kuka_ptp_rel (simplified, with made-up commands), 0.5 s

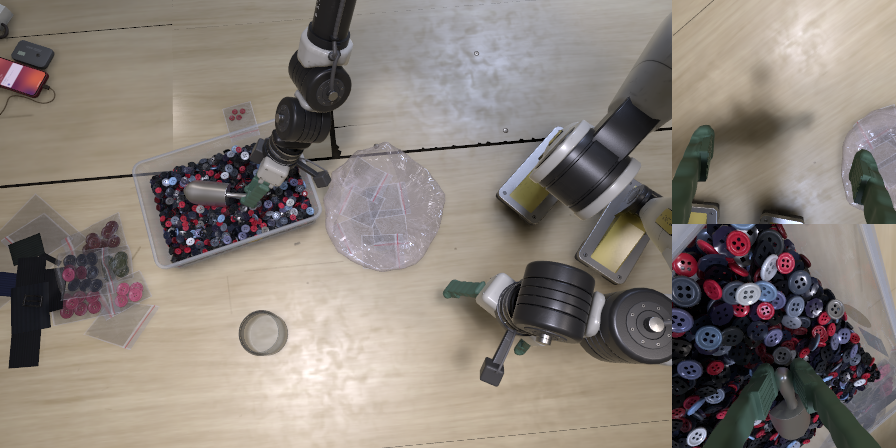R joints 41 40 -49 60 13 -18 -62, 460 -544 69, 51 -21 -84, 80 47 37, 14. L joints 49 -4 -55 85 -15 -90 70, 390 -59 231, -1 0 -100, 0 -100 0, 124. Torso joints 65. Camera 583 -208 1021, -19 -17 -97, -64 77 -1

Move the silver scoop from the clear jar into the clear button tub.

R: PTP_REL {A1 0.03, A2 -0.06, A3 -0.04, A4 -0.08, A5 0.12, A6 0.00, A7 -0.07}
R: GRIP(32.1)
